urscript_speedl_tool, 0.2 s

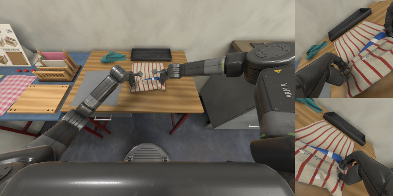R 108 540 492, -9 100 2, 0 -2 100, 14, tips 15 30 124, 24 59 126, 6 58 126, -10 40 66, -21 39 60. L -108 539 472, 9 100 2, 0 2 -100, 13, tips 15 -31 124, 23 -59 125, 6 -60 125, -10 -40 66, -21 -39 60. Base. Head 0 54. Camera 1358, 0 84 54, 100 0 0

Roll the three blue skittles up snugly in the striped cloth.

speedl(in_tool([0.000, 0.000, 0.000, 0.00, 0.00, 0.00]), a=5) # right
rq_move(239) # right
set_thumb([0.001, 0.017, 0.003]) # right
set_index([0.000, -0.018, 0.000]) # right
set_middle([0.000, -0.016, 0.000]) # right
set_ring([0.000, 0.000, 0.000]) # right
set_little([0.000, 0.000, 0.000]) # right
speedl(in_tool([0.000, 0.000, 0.000, 0.00, 0.00, 0.00]), a=5) # left
rq_move(243) # left
set_thumb([-0.002, -0.016, 0.000]) # left
set_index([0.000, 0.014, 0.000]) # left
set_middle([0.000, 0.015, 0.001]) # left
set_ring([0.000, 0.000, 0.000]) # left
set_little([0.000, 0.000, 0.000]) # left
set_base([0.000, 0.000, 0.00])
set_head([0.00, 0.00])
